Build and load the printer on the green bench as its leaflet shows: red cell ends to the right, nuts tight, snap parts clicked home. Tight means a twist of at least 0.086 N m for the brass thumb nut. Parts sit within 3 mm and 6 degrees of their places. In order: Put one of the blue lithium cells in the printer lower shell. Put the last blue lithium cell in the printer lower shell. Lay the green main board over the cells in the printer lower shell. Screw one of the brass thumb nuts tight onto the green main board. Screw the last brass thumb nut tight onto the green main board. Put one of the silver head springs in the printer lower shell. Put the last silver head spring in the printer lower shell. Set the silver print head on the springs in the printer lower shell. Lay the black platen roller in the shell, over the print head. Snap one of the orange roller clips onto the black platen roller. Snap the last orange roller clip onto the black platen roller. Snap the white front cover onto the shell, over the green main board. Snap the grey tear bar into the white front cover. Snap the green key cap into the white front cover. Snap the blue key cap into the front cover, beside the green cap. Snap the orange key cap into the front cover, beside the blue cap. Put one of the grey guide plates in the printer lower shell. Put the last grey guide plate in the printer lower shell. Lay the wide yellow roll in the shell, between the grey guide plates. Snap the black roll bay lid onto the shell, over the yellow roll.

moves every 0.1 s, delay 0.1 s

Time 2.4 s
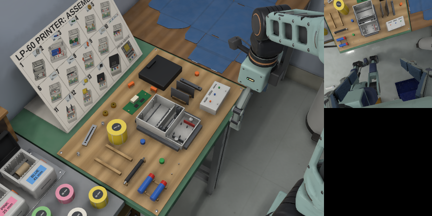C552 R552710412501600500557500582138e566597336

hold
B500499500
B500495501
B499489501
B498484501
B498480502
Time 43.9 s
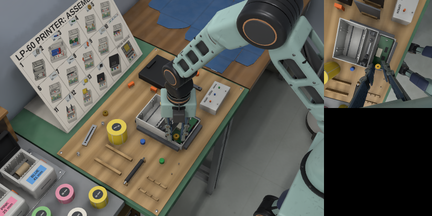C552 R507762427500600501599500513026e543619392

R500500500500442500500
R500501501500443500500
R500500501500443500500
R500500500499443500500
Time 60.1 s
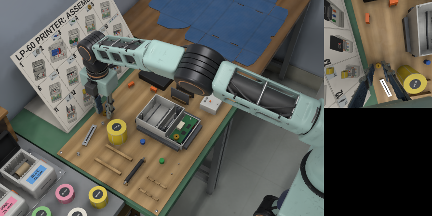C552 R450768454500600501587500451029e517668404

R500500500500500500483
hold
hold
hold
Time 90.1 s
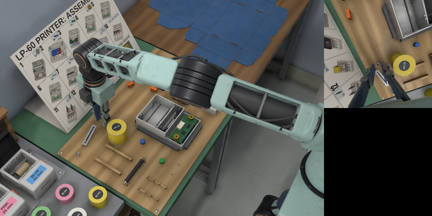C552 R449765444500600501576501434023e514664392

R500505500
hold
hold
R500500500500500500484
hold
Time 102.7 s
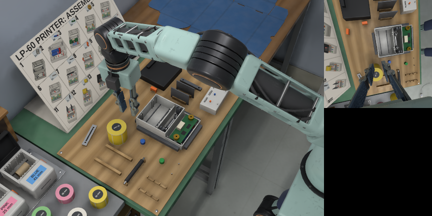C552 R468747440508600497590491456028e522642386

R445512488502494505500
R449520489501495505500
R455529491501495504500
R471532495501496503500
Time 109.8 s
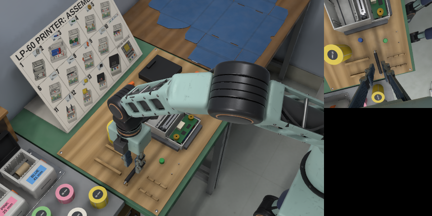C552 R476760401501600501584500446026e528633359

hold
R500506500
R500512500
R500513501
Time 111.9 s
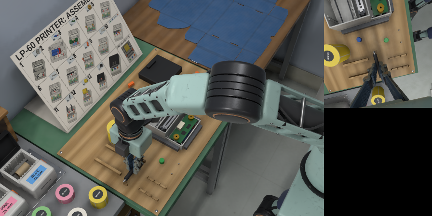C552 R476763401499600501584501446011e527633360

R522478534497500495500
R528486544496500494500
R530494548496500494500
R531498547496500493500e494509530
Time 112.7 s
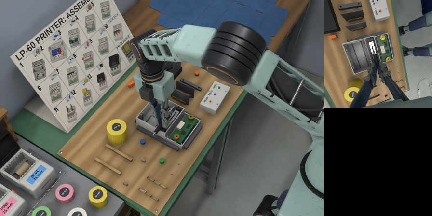C552 R498752436515598490582482446011e527633383

R507503511
R502501503
hold
hold
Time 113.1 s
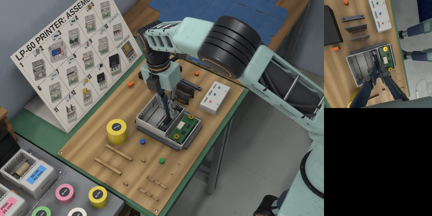C552 R503754443518598489582479447011e527635388

R500504500
R501509500
R500509500
R500507500
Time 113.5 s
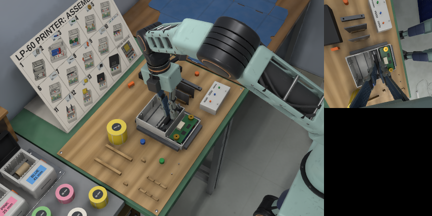C552 R503755443518598490582479447011e526636388

R500505500
R500504500
R500502500
R500501500
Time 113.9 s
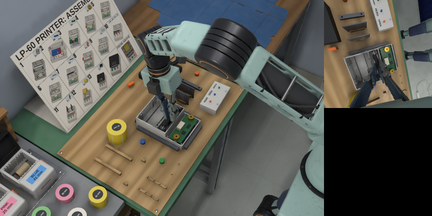C552 R503758443518598490582479447011e525637389

hold
hold
R500500500500500500510
R500500500500500500507
hold
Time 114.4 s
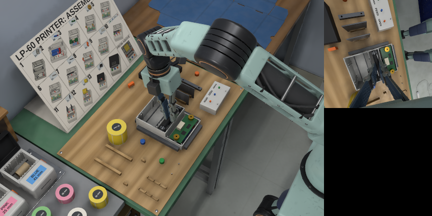C552 R503758443518598490582479447012e525638389

hold
hold
hold
R500492500
R500483502
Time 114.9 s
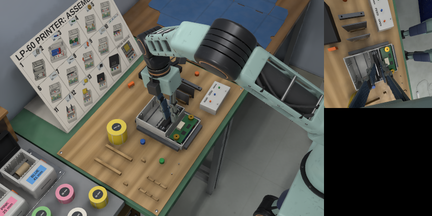C552 R503758443518598490582479447018e525638389

R497478510500500501500
R493478520501500502504
R488486534502500504500
R485496545503500505514
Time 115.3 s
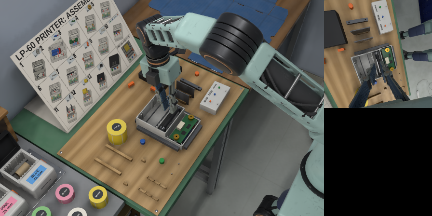C552 R501750447516598490582481446018e528634390

R484503550504500506500
R484506548505499507506
R485514545505499507500
R487524539505500507500
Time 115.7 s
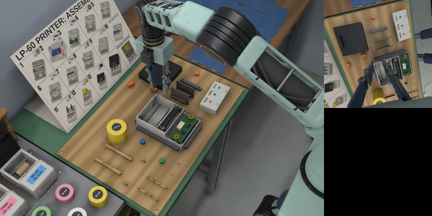C552 R494749468508600496584491446034e527641402

R491528525504500505500
R495524511503500503500
R498514503
hold
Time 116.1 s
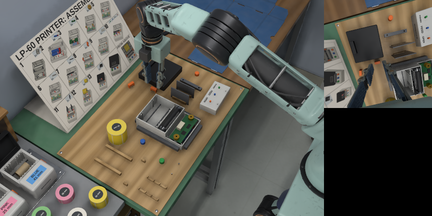C552 R490760479502600500584498446034e526650410

hold
R500500499500500501500
hold
hold
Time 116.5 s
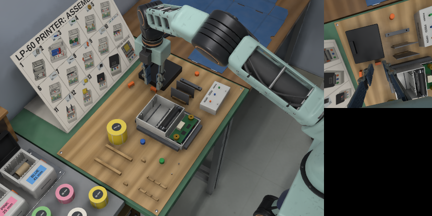C552 R490761479501600501584500446034e526650410

R500504500e496504498
R500509500e496507499
R499511500
R500510501
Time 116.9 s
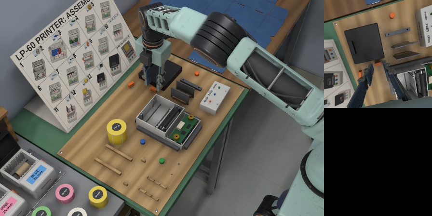C552 R490763479500600501584500446034e525651410

R500507501
R500505500
R500503500
hold
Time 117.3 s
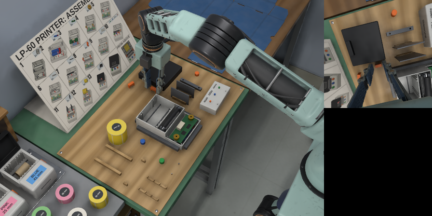C552 R490766479501600501584500446034e525654411

hold
R500500500500500500479
hold
hold
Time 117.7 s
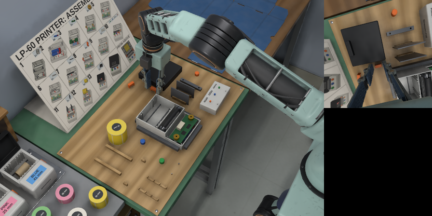C552 R490767479500600501584500446032e525654411

hold
hold
hold
hold
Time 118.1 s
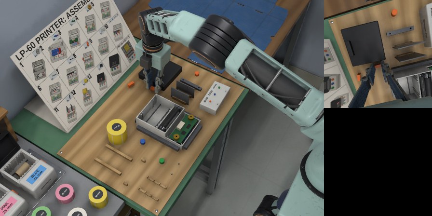C552 R490767479501600501584500446022e525654411

hold
R500491499
R501481497
R502469490
R503465480
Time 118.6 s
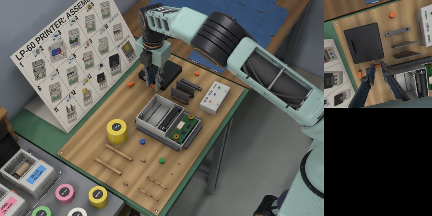C552 R490761478500600501584500446022e525651409

R504469464
R506479451
R507489446
R508495444
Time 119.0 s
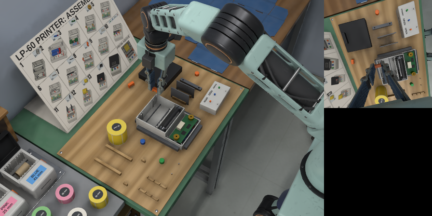C552 R492749461499600501584501446022e529636397

R508499442
R507501445e508482465
R506506458
R504509474
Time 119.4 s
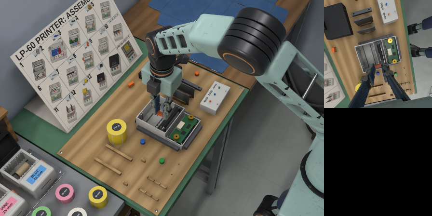C552 R496749437500600501584501446022e534625380

R501507488
hold
hold
R500500501500501500500
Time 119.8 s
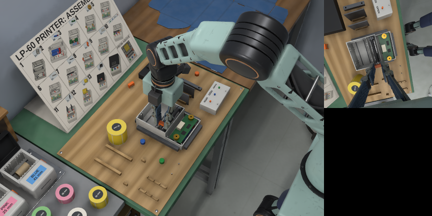C552 R497751432500600501584500446022e534624377

hold
R500500500
hold
R500504500
R500507500
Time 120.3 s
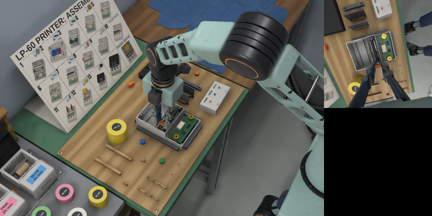C552 R497751433500600501584500445022e534624377

R499507500
R500506500
R500506500
R500506500
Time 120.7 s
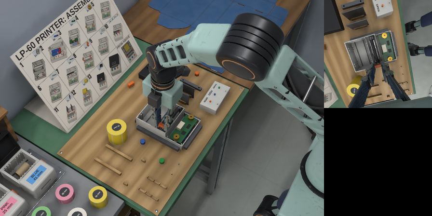C552 R497754433500600501584500445022e533625377

R500506500
R500507500
R500509500
R500510500
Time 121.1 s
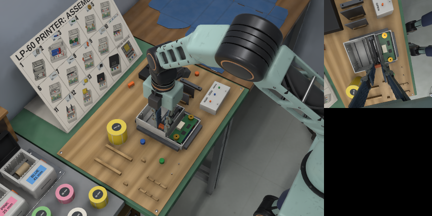C552 R497756433500600501584501445022e532626378

hold
hold
R499506499
R499503499
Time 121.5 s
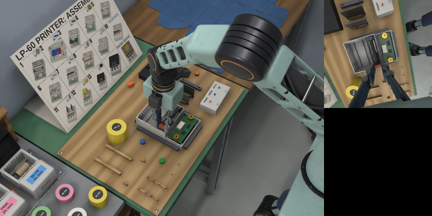C552 R497756433500600501584501445022e532626378

R500500500
R500498500
R500497500
hold
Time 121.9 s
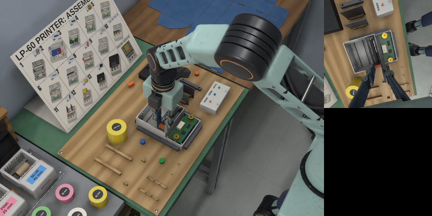C552 R497756433500600501584500445022e533626378

R499498499
hold
hold
R499500499
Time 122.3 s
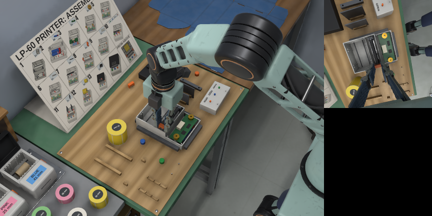C552 R497755433500600501584500445022e533626378

R499501500500499500510
R500501499500499500507
hold
hold
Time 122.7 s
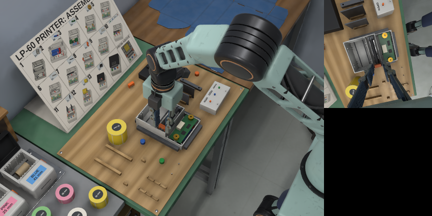C552 R497756432500600501584500446029e533626378

hold
hold
R500491501
R499482503500501500500
R494479513500502500500
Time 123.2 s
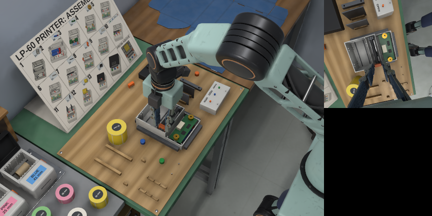C552 R497753433500600501584501446029e533625378

R487481527500503500500
R480489541499505500500
R475497550500506500497
R474501553500507500500
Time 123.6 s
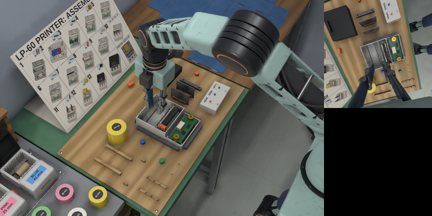C552 R490746446500600501581500441029e532627382

R474501553500508500496
R475504553501508501500
R475509552501508501500
R476518549501508501500
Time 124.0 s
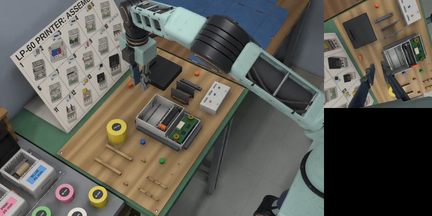C552 R478748469501600501573499432024e524643398

R478527544501507501500
R485530528500505502500
R493527513500503502500
R497515504
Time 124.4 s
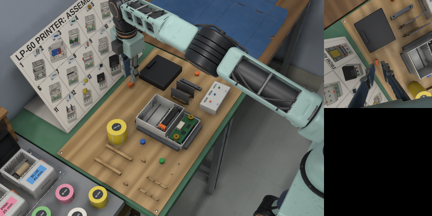C552 R471759484502600500567499426024e523667417

hold
hold
hold
R500505500
